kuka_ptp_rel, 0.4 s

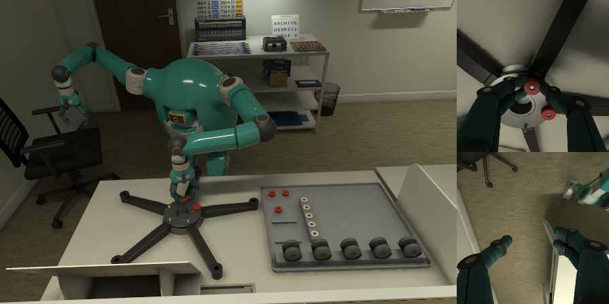R joints 114 138 -85 130 108 -88 -94, 284 -472 193, 1 0 -100, -35 94 0, 67, tips 0 -43 145, 12 41 147, -12 42 147. L joints 100 64 -73 110 -94 84 -166, 486 159 61, 1 0 -100, -57 82 -1, 17, tips 0 18 145, 12 -16 146, -12 -16 146. Torso joints 377. Base. Camera 1268 613 872, -78 -27 -56, -31 95 -3

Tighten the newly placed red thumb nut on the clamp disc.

R: PTP_REL {A1 0.01, A2 0.10, A3 -0.01, A4 0.07, A5 0.00, A6 0.01, A7 -0.03}
L: PTP_REL {A1 -0.31, A2 0.12, A3 0.99, A4 0.41, A5 0.17, A6 0.55, A7 17.32}
L: GRIP(24.9)
L: SET_thumb({thumb_x 0.0, thumb_y 18.2, thumb_z 6.3})
L: SET_index({index_x 0.0, index_y -15.6, index_z 4.3})
L: SET_middle({middle_x 0.0, middle_y -14.9, middle_z 4.2})
